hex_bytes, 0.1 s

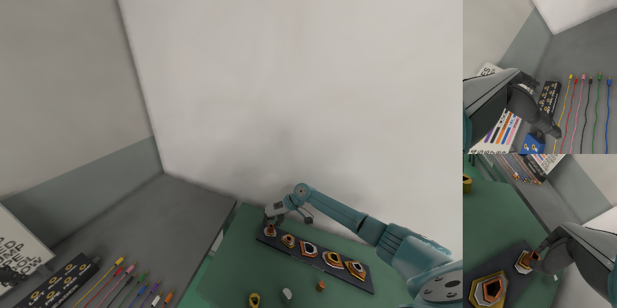R 176 618 437, -2 100 0, -99 -2 14, 10, tips 15 29 124, 15 62 125, 7 45 62. L -471 434 113, 0 100 0, 42 0 -91, 96, tips 15 12 123, 21 -106 124, 4 -106 125. Base. Head -25 30. Camera 691, 0 50 87, 100 0 0

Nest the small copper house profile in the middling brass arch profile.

8018068058017FC7E3FFF800800800800800800800800800800800800800800800000800800800800800800800800800800800800800800
